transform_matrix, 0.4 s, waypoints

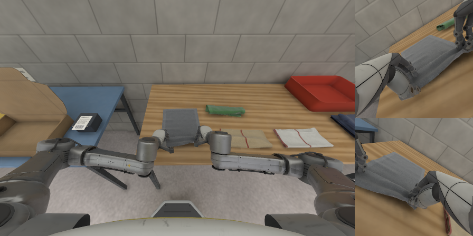R 489 -120 46, 7 14 -99, 100 2 8, 0, tips 17 44 135, 26 59 137, 7 58 135, -11 51 132. L 471 66 40, 10 -14 -98, -99 2 -11, 28, tips 15 -28 133, 26 -72 136, 6 -72 135, -11 -73 132. Base. Head 0 49. Camera 133 0 643, 66 0 -75, 0 -100 0
right matrix: -0.026 0.997 0.072 0.489 0.990 0.015 0.142 -0.120 0.141 0.075 -0.987 0.046; gripper: 0.000; thumb: 0.017 0.044 0.135; index: 0.026 0.059 0.137; middle: 0.007 0.058 0.135; ring: -0.011 0.051 0.132
left matrix: -0.039 -0.994 0.102 0.471 -0.989 0.024 -0.143 0.066 0.140 -0.106 -0.984 0.040; gripper: 0.028; thumb: 0.015 -0.028 0.133; index: 0.026 -0.072 0.136; middle: 0.006 -0.072 0.135; ring: -0.011 -0.073 0.132
base: 0.000 0.000 0.000
head: 0.001 0.848

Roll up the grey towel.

right matrix: -0.026 0.997 0.071 0.489 0.990 0.015 0.142 -0.120 0.140 0.074 -0.987 0.046; thumb: 0.022 0.081 0.116; index: 0.020 0.034 0.126; middle: 0.006 0.049 0.130; ring: -0.011 0.052 0.131
left matrix: -0.040 -0.992 0.123 0.465 -0.989 0.022 -0.143 0.066 0.139 -0.127 -0.982 0.030; gripper: 0.034; thumb: 0.015 -0.025 0.134; index: 0.025 -0.076 0.136; middle: 0.006 -0.075 0.135; ring: -0.011 -0.076 0.131
